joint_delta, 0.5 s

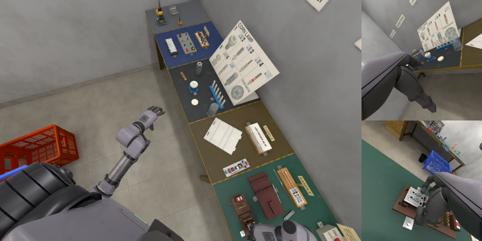R joints -22 40 97 66 -99 -134, 169 -431 32, 0 1 -100, -73 69 1, 20, tips 15 22 108, 23 71 110, 5 43 66, -12 41 59, -27 38 54. L joints -29 6 124 1 -38 5, 380 291 160, 34 0 -94, -94 0 -34, 96, tips 15 12 123, 26 -105 124, 5 -106 125, -16 -106 122, -40 -102 103. Torso joints 598. Base. Camera 208 29 885, 31 19 -93, 52 -85 0

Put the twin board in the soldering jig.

R508483487479493495485t501503500i500496499m500500500r500500500l500500500 L500501500500500500500t500500500i500500500m500500500 B500500500
